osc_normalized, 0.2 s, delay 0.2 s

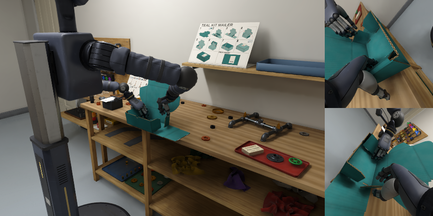R 531 -123 877, 25 4 -97, 14 99 8, 30, tips 15 24 125, 21 69 126, 4 69 125, -13 70 121, -27 72 109. L 522 114 802, 26 13 -96, -15 98 10, 94, tips 14 9 124, 20 -101 126, 4 -100 125, -12 -101 121, -28 -98 106. Base. Camera -461 -1004 1381, 70 64 -33, 67 -74 -1

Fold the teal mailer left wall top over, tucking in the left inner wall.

[0.005, 0.003, -0.075, -0.021, 0.001, 0.052, 0.38, 0.000, 0.000, 0.000, 0.000, 0.000, 0.000, 0.000, 0.000, 0.000, 0.000, 0.000, 0.000, 0.000, 0.000, 0.000, 0.000, 0.000, 0.000, 0.000, 0.000, 0.000, -0.87, 0.001, 0.003, -0.006, 0.000, -0.008, -0.007, 0.000, 0.000, 0.000, 0.000, 0.000, 0.000, 0.000, 0.000, 0.000, 0.000, 0.000, 0.000]
